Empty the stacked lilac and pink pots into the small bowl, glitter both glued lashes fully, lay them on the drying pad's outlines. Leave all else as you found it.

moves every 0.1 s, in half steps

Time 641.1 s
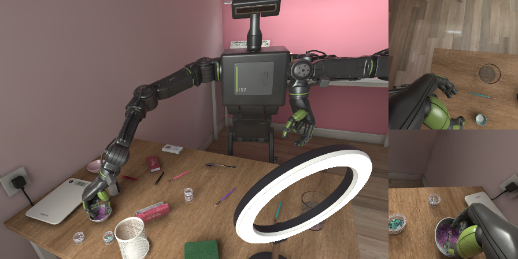C526 R403646399503600492403501476014t515526625i515567625m506544574r490540566l478539560e443572480 L573597417444577468423438487046t515484624i524423625m506422625r490460566l479461559e652546431

hold
hold
hold
hold
hold
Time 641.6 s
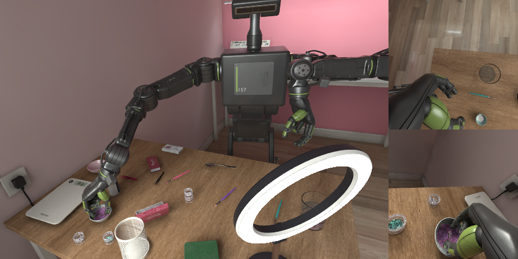C526 R403646399503600492403501476014t515526625i515567625m506544574r490540566l478539560e443572480 L573597417444577468423438487046t515484624i524423625m506422625r490460566l479461559e652546431

hold
hold
hold
hold
hold
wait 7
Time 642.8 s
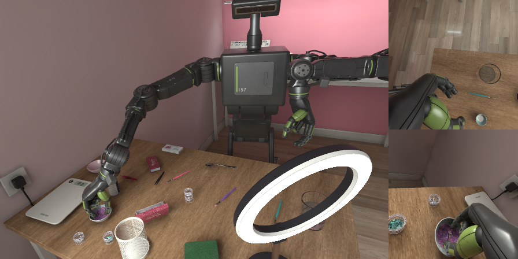C526 R403646399503600492403501476014t515526625i515567625m506544574r490540566l478539560e443572480 L573597417444577468423438487046t515484624i524423625m506422625r490460566l479461559e652546431

hold
hold
hold
hold
hold
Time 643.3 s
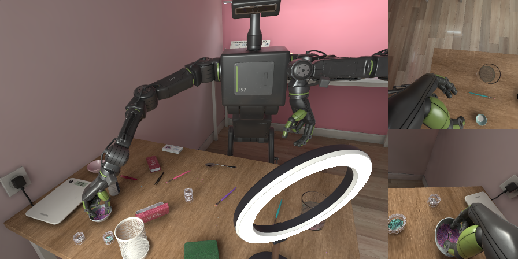C526 R403646399503600492403501476014t515526625i515567625m506544574r490540566l478539560e443572480 L573597417444577468423438487046t515484624i524423625m506422625r490460566l479461559e652546431

hold
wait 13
R502494501
R504492502501498498500
R504492502501496498500
R504496502500494500500
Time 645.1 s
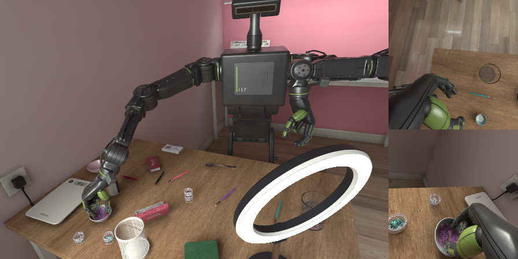C526 R403646399504600492403502474014t515526625i515567625m506544574r490540566l478539560e443571480 L573597417444577468423438487046t515484624i524423625m506422625r490460566l479461559e652546431

R504498502500494500500
R504498502
R504498502
R504500502500498500500
hold
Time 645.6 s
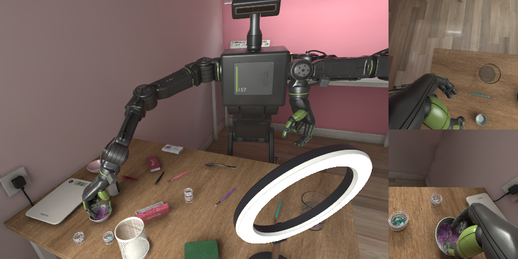C526 R404646399505600492404502471014t515526625i515567625m506544574r490540566l478539560e443572481 L573597417444577468423438487046t515484624i524423625m506422625r490460566l479461559e652546431

R502500501
hold
R504500502
R502496501
hold
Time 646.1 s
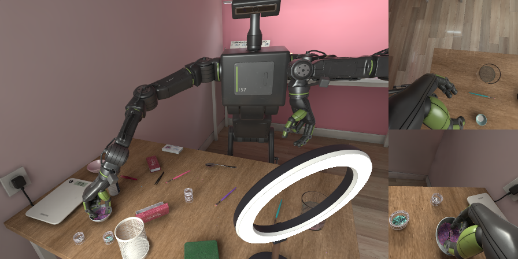C526 R403646399505600492404502471013t515527625i515567625m506544574r490540566l478539560e443572481 L573597417444577468423438487046t515484624i524423625m506422625r490460566l479461559e652546431

Rt501499499
hold
hold
R503496503
Rt500500501
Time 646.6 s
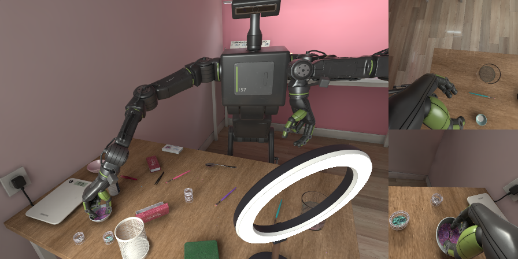C526 R404646399505600492404502471014t516526624i515567625m506544574r490540566l478539560e443572481 L573597417444577468423438487046t515484624i524423625m506422625r490460566l479461559e652546431

hold
hold
Rt499500500
R502498501
hold
hold
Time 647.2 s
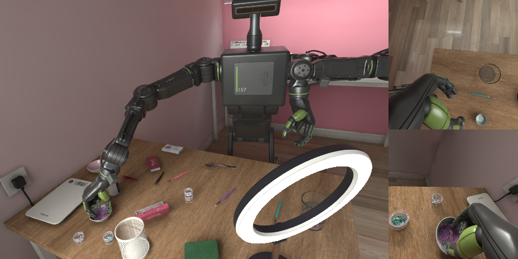C526 R403646399505600492404502471014t515527624i515567625m506544574r490540566l478539560e443572481 L573597417444577468423438487046t515484624i524423625m506422625r490460566l479461559e652546431

hold
hold
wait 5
Rt501499500
hold
hold
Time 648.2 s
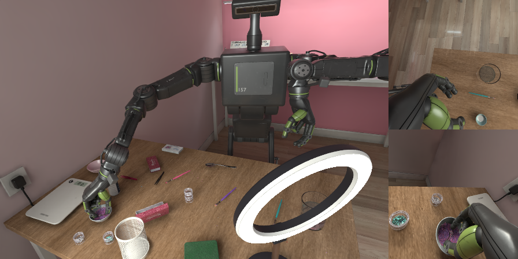C526 R403646399505600492404502471014t515526624i515567625m506544574r490540566l478539560e443572481 L573597417444577468423438487046t515484624i524423625m506422625r490460566l479461559e652546431

hold
hold
hold
hold
hold
hold
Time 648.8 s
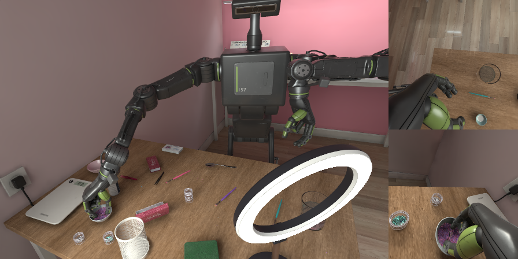C526 R404646399505600492404502471014t516526624i515567625m506544574r490540566l478539560e443572481 L573597417444577468423438487046t515484624i524423625m506422625r490460566l479461559e652546431

hold
hold
hold
hold
hold
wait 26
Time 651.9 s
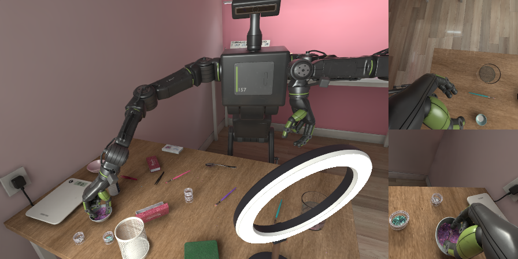C526 R404646399505600492404502471014t516526624i515567625m506544574r490540566l478539560e443572481 L573597417444577468423438487046t515484624i524423625m506422625r490460566l479461559e652546431

R502494501
R502490501
R501488503
R501488503
R502490501
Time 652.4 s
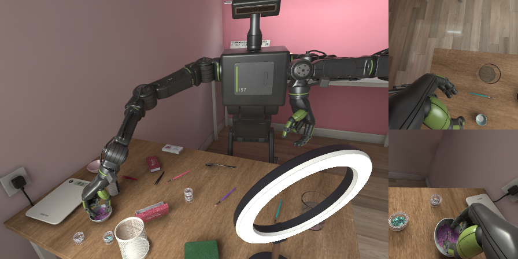C526 R403645399505600492404502471014t516526624i515567625m506544574r490540566l478539560e442571481 L573597417444577468423438487046t515484624i524423625m506422625r490460566l479461559e652546431

R502492501
hold
hold
hold
R504496502501508498500t499505500i500495500
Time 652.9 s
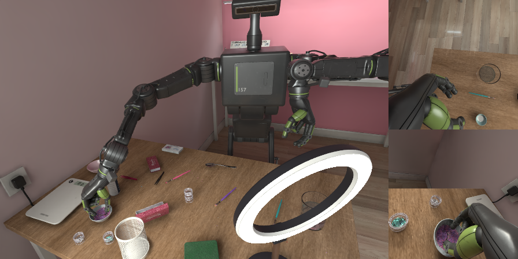C526 R403644399505600492404502471014t516526624i515567625m506544574r490540566l478539560e442571481 L573597417444577468423438487046t515484624i524423625m506422625r490460566l479461559e652546431

R504496500502514496500
R505496498502516494500i500495500
R504496500502518494500t500504500i500495500
R504496500502518496500t500504500i500495500
R504496500503516497500t500504500i501495500
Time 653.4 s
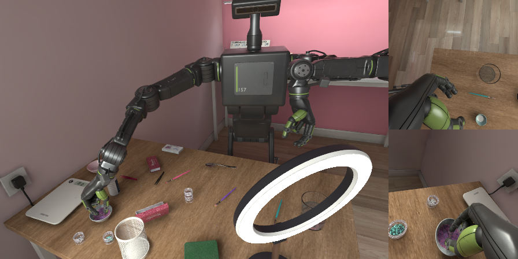C526 R404644398508599493401507486004t515532624i516560626m506544574r490540566l478539560e446572477 L573597417444577468423438487046t515484624i524423625m506422625r490460566l479461559e652546431

R504496500504516495500t500504500i501495500
R504496500502516494500t500504500i501495500
R504496500502516496500t500505500i500495500
R505496498502516496500t500505500i500495500
R504496500502516496500t500505500
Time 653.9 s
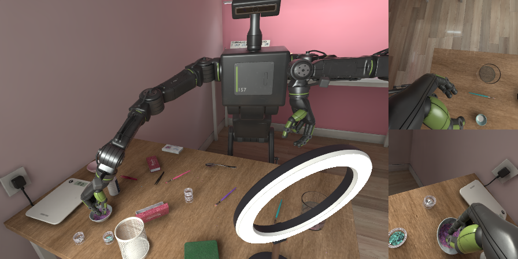C526 R405644398512599494401512502000t515539625i516553626m506544574r490540566l478539560e452573470 L573597417444577468423438487046t515484624i524423625m506422625r490460566l479461559e652546431

R504496500502516496500t500501499
Rt501513495i502487495m500500499r500500499l501500499
Rt500506498i501494498m500500497r500500497l501500497
R501496503500500500500t500505499i500497499
Ri500499500m500500497r500500497
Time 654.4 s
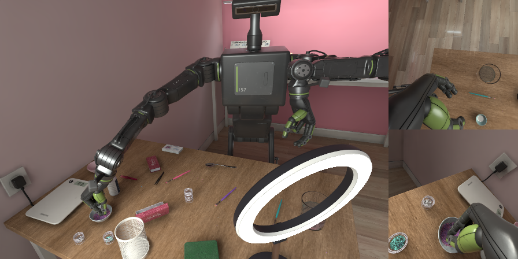C526 R405644397514599494401514509000t515538625i517549625m506544572r490540564l479539557e456574466 L573597417444577468423438487046t515484624i524423625m506422625r490460566l479461559e652546431

R503496503t500505499i500501500m500500499r500501499
Ri501499500m500500501r500501501l500500501
Rt501506498i501497499m499500500r500501500l500501500
Rt500504499i500499500m500500501r500500501l500500501
Rt501506498i501496498m500500499r500500499l500500499
